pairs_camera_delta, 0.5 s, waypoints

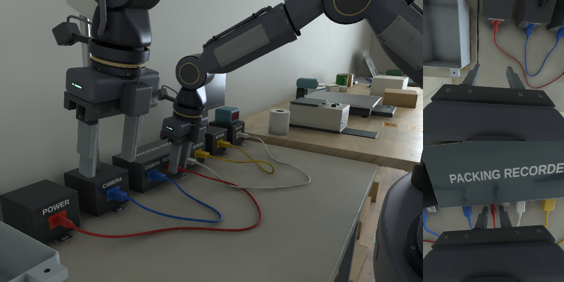R -78 57 783, -21 90 38, 53 -23 82, 24. L -137 24 451, -20 90 38, 53 -23 82, 60. Base. Camera 322, 2 -96 -29

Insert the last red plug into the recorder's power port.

R: position x=+31 y=-54 z=-35 rotation rx=+0.0 ry=+0.4 rz=-0.8 grip=+26 | L: position x=+0 y=+0 z=+0 rotation rx=+0.2 ry=-0.4 rz=+0.4 | base forward=+0 left=+0 turn_left=+0.0
